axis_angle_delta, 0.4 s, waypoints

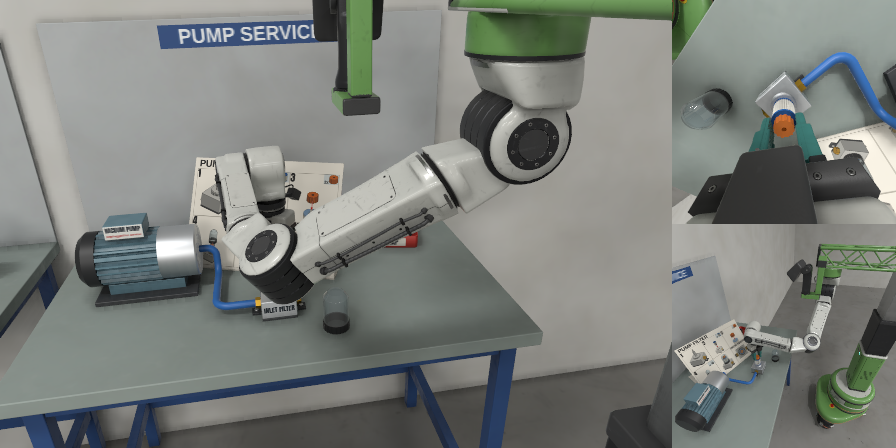R 711 322 979, 0 0 -100, 50 87 0, 33. Base. Camera -266 331 1508, 90 -14 -42, -16 -99 -3

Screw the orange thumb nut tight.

position: 0.0 0.0 0.1; rotation: 0.14 0.07 -0.99 0.3; gripper: 0.0
base: 0.0 0.0 0.0
